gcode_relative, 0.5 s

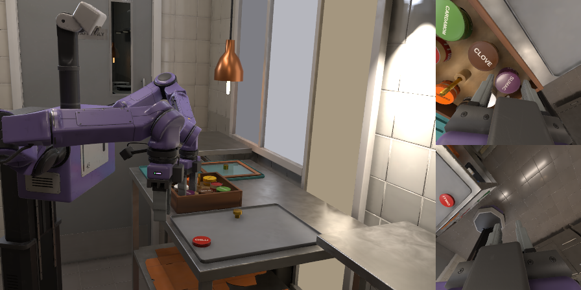R 454 -353 197, 0 0 -100, 6 -100 0, 32. L 398 176 65, 0 0 -100, -33 -94 0, 61. Base. Camera 695 -1203 561, -14 97 -22, 99 15 4

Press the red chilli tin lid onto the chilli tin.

T2 G91 G1 X33.0 Y-88.7 Z23.8 A0.0 B-0.2 C9.1 S61.1
